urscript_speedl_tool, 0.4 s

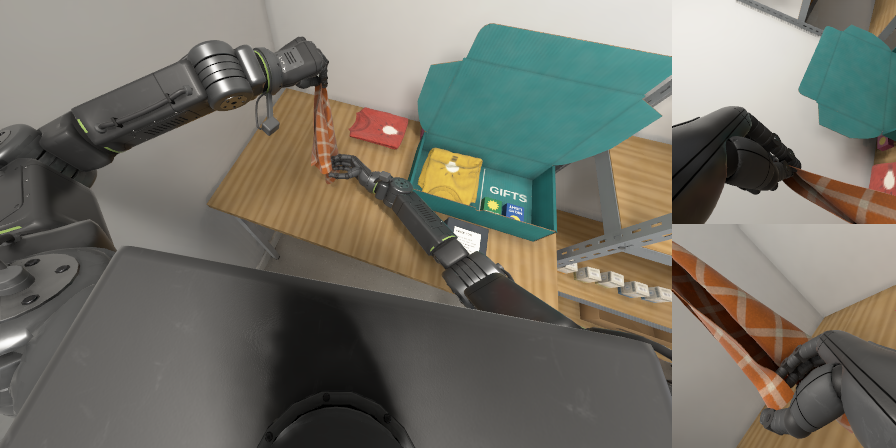R -12 532 414, -100 3 -9, -9 0 100, 31, tips 12 17 104, 18 61 105, 3 61 105, -11 62 102, -23 64 92. L -29 299 448, 31 75 59, -80 54 -26, 0, tips 10 -42 102, 19 -41 105, 0 -44 108, -11 -38 102, -23 -40 92. Base. Camera 1490, 0 91 40, 100 0 0

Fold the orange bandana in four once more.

speedl(in_tool([0.000, -0.001, 0.011, 0.02, 0.00, 0.01]), a=5) # right
rq_move(156) # right
set_thumb([0.000, 0.000, 0.000]) # right
set_index([0.000, 0.000, 0.000]) # right
set_middle([0.000, 0.000, 0.000]) # right
set_ring([0.000, 0.000, 0.000]) # right
set_little([0.000, 0.000, 0.000]) # right
speedl(in_tool([-0.001, 0.001, 0.000, 0.00, 0.00, 0.00]), a=5) # left
rq_move(255) # left
set_thumb([0.000, 0.000, 0.000]) # left
set_index([0.000, 0.000, 0.000]) # left
set_middle([0.000, 0.000, 0.000]) # left
set_ring([0.000, 0.000, 0.000]) # left
set_little([0.000, 0.000, 0.000]) # left
set_base([0.000, 0.000, 0.000])
